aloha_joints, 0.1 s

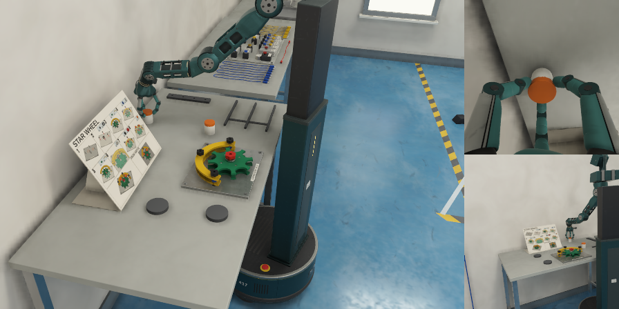R joints -23 37 46 -33 -57 -124, 596 166 56, 0 0 -100, -93 37 0, 42, tips 0 -28 152, 26 15 152, -26 15 152. Torso joints 820. Base. Camera -635 1573 1053, 40 -73 -56, -87 -49 2
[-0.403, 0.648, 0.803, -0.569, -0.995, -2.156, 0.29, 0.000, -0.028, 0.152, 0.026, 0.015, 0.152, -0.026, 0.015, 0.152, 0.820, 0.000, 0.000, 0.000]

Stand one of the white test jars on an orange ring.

[-0.403, 0.647, 0.809, -0.568, -0.999, -2.159, 0.18, 0.000, -0.015, 0.148, 0.010, 0.006, 0.146, -0.011, 0.006, 0.146, 0.820, 0.000, 0.000, 0.000]
